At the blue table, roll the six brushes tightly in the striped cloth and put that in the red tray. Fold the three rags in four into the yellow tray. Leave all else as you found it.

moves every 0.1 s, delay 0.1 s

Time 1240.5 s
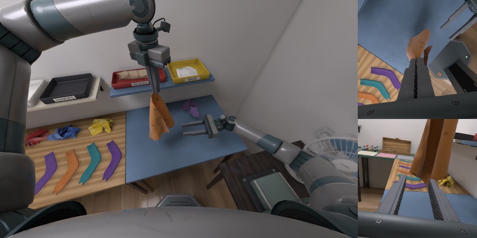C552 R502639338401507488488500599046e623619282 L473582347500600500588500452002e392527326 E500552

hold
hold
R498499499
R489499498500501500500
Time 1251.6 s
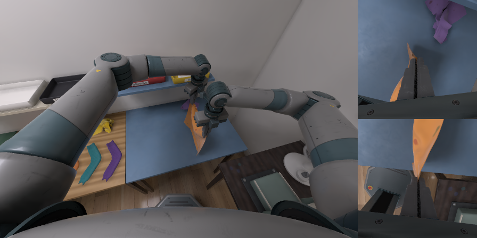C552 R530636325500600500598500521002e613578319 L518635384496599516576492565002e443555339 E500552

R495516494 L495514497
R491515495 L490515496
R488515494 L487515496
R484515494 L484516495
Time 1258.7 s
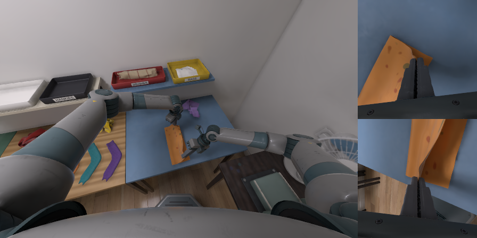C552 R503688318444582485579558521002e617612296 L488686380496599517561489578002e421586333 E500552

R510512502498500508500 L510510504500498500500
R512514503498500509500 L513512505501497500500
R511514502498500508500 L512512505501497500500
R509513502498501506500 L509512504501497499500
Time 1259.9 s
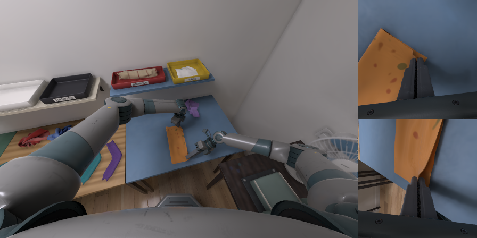C552 R510699320431570482568571518002e620617288 L495697384496599516556489582002e433593331 E500552

hold
hold
hold
R498498498500500500510 L499499500500500500510
R497497498500500500514 L500498500500500500518
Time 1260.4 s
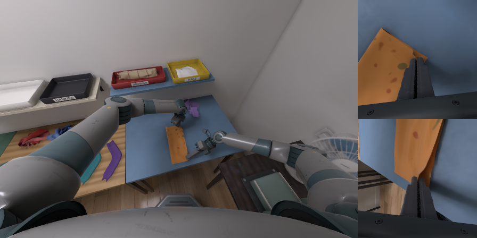C552 R510699320432571482568571518002e620617288 L495697384496599517556488582002e433593331 E500552

R496496498 L500497499
R496495499
R499494499e501496504 L499495499
R504493500 L499493499
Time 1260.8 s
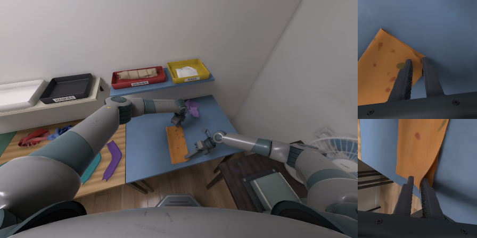C552 R509697320431570482568571518016e620617288 L495696384496599516556489582020e433593331 E500552

R509492502 L499489499
R512491502 L499486498e497491503
R512491502 L499485499e497490503
R510490502 L498485499500500500503e497491503
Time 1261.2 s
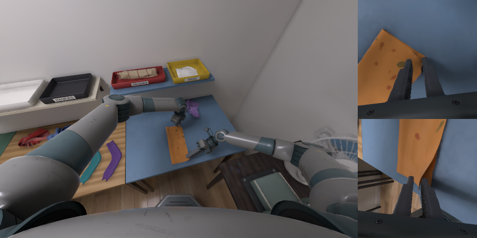C552 R513695320432571482568571517016e622614288 L495692384496599517556488582020e432591331 E500552

R505489503501498499500 L498487498500502500500e496493502
R503489504502497497505 L497488496499505500500e495493502
R501488506502494494500 L494488495499509501500
R501488507503491492504 L492488494499513502504
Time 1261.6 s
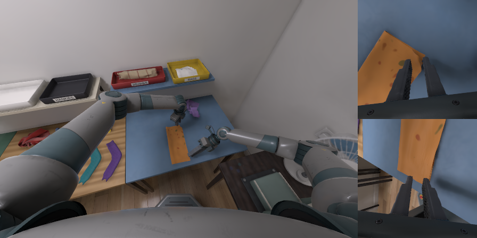C552 R515691322433572481569569520021e624612289 L494688383496599516559489580023e429588333 E500552

R500487509504489491500 L490488493498516502500
R501487510505487490503 L490489491498518502500
R501487511505487490500 L490490491498518502500
R501488510504488490500 L490491491498517502503
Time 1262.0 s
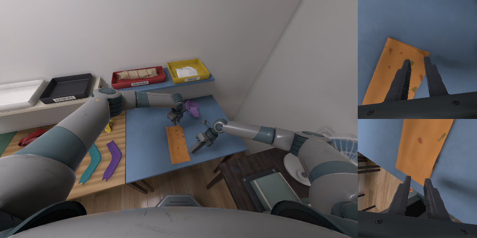C552 R516687326445580476573560533028e621607297 L491684381497599515574492567027e425585333 E500552

R500491508503490491500 L491492493498515502500
R501492507503492493500 L493493494498512502500
hold
R500497501501498498503
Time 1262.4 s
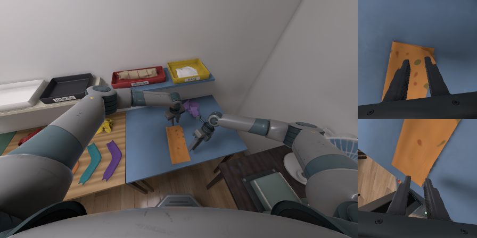C552 R516684329456586474574551544028e616603304 L489682379497599513585495553030e421582333 E500552

R500499499
hold
hold
R499499499
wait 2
R498499500501498500500 L498499496500504500500e500497501
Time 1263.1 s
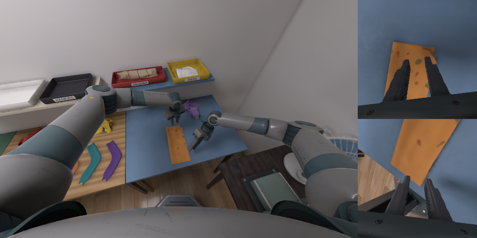C552 R516684329457587474574550545031e615602305 L489682379497599513585496552030e421582334 E500552

R497499502502495500500 L498499494501508500500
R497499503504493500500 L497499493501511500500
R496499504504492500503 L498499492501513500503
R496500505505491499500 L497499491500514500500
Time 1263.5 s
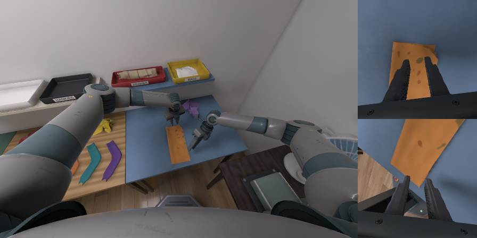C552 R516684330459587473571549550031e614602307 L488682377498599514589496545030e419580334 E500552

R496500505505490499500 L497500490500515500500
R496499506505489499500 L497500490500516500500
R496499506505489500500 L497500489501517500504
R495499507506488500500 L497500488501519500500
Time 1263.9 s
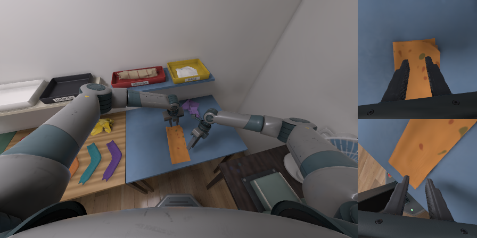C552 R515684332463589474565545561034e611602309 L488682374500599514596496528033e416580333 E500552

R495500507506488500503 L497500487501519500500e493495500
R495499507507487499500 L497499487501520500500
R495499508507487499500 L497499487500521501503
R495499508507487500500e487494511 L497500487500521501500
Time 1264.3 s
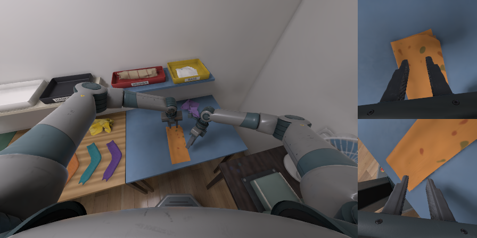C552 R513684335467591475555540573037e607601312 L487682370504599515600496504035e412578333 E500552

R494499509507486500503 L497500486500522501500
R495499509507486500500 L496500485501522500500
R495499508507486499500 L497500485501522500503
R494499509507486499500 L496500485501522500500
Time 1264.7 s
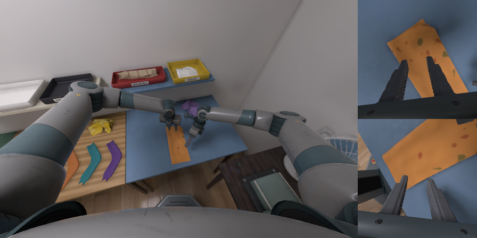C552 R511684338471593477541533585040e603599316 L486683366507599514597497477038e409577332 E500552

R494499509507486499503 L496500485501522500500
R495499509507486500500 L497500485500522500500e494494500
R495499509507486500500 L497500486500522500503e497493501
R495499509508486500500 L497499486501522501500
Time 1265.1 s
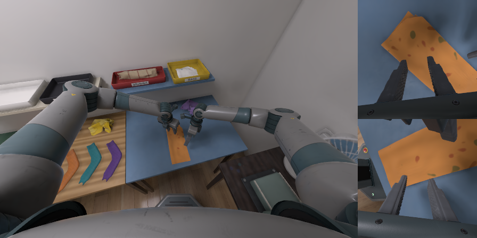C552 R509684342475595481525525593043e599598319 L485683361511599513587497451041e405575332 E500552

R495499509507486499503 L497499486501521501500
R494499508507487499500 L497500486501521500500
R494499508507487500500 L497500486500520500500
R495499507506488500500 L497500487500519500500
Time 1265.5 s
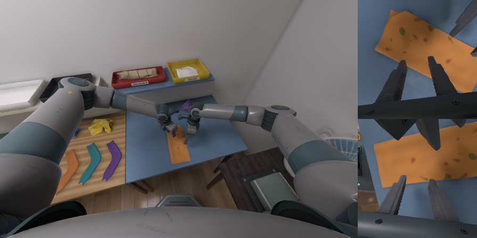C552 R507684345479597485508517598046e596596321 L484683356513599511570498429044e403573332 E500552

R496499507506488500500 L497499487500518501504
R496499507506489500500 L497500488501518501500
R496499507505489500503 L498500489501517500500
R496499506505490499500 L498500489501515500500e500495501
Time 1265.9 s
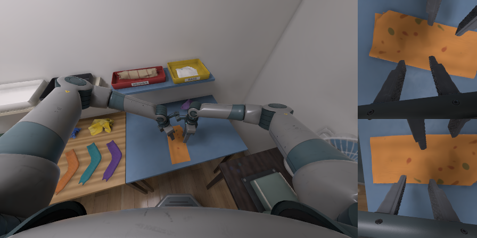C552 R506684348481598490493509599046e593595322 L482683352515599508552499414048e402571331 E500552

R496499506505491499504 L498499490500514500500
R497499505504492500500 L497499491500512500500
R497499504504493500500 L498499492500511500500
R498499503503494500500 L498500493500509500500
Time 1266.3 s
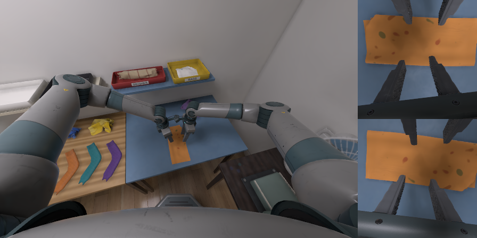C552 R505684351483598493481504598050e591594324 L482683348516598505535499406048e401569332 E500552

R498499502503495500500 L499500494500508500500
hold
L500499497
hold
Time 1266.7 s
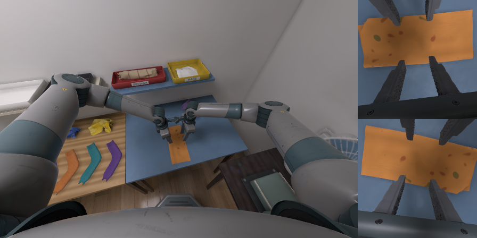C552 R504684352483598495475500597050e591594324 L481684347517598504525499403048e401569331 E500552

hold
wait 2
R502513499500501500500 L501513500500502500500
R503526499500502500500e494512496 L501527501501503500500
R504536499500503500500 L501536501500503500500
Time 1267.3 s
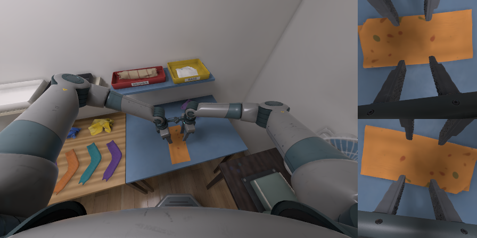C552 R504685352483598496475500597050e590594324 L481684347517598504525499403048e401569332 E500552

R504535500500503500500 L501535501500503500500
R503527499 L501527500
R501518498 L501518499
R500510499 L500511499
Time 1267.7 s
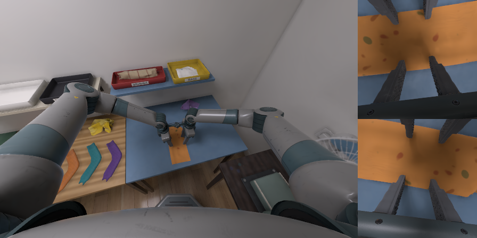C552 R506698352483598495478501598050e588601321 L482697347517599503521499402048e405578330 E500552

R500508499 L500507499e506504501
R500506499 L500505499
R500504499 L500504499
hold
